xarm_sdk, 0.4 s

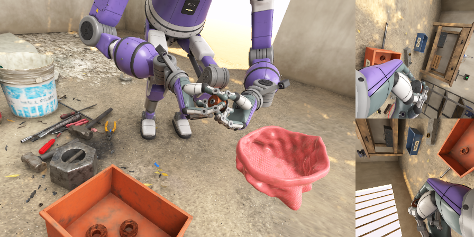R 539 -39 468, 66 68 32, 67 -33 -66, 0, tips 19 35 123, 18 52 122, 6 46 60, -11 43 56. L 523 -31 454, 12 -91 39, -66 22 72, 17, tips 15 -23 124, 16 -67 125, 7 -44 68, -10 -40 60. Camera 881 -257 652, -80 29 -52, 24 96 16
right.set_servo_cartesian([538.6, -38.5, 468.4, -64.0, -42.4, -62.2])
right.set_gripper_position(0)
right.move_thumb(19.0, 34.7, 122.6)
right.move_index(17.7, 52.1, 121.9)
right.move_middle(6.3, 46.0, 60.4)
right.move_ring(-10.6, 43.3, 55.8)
left.set_servo_cartesian([523.0, -30.8, 453.5, 61.2, -35.0, 25.0])
left.set_gripper_position(154)
left.move_thumb(15.0, -23.0, 124.4)
left.move_index(15.8, -66.8, 124.9)
left.move_middle(6.6, -44.0, 68.1)
left.move_ring(-9.7, -40.4, 60.0)

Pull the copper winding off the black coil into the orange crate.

right.set_servo_cartesian([538.5, -39.0, 468.7, -64.1, -42.8, -62.3])
right.move_thumb(18.3, 65.2, 108.6)
right.move_index(21.5, 29.2, 109.1)
right.move_middle(6.3, 45.1, 62.8)
left.set_servo_cartesian([522.4, -23.9, 449.8, 61.6, -35.0, 25.0])
left.set_gripper_position(18)
left.move_thumb(17.0, -48.0, 117.4)
left.move_index(18.9, -44.8, 117.9)
left.move_middle(6.6, -44.0, 63.6)
left.move_ring(-9.7, -41.4, 57.1)
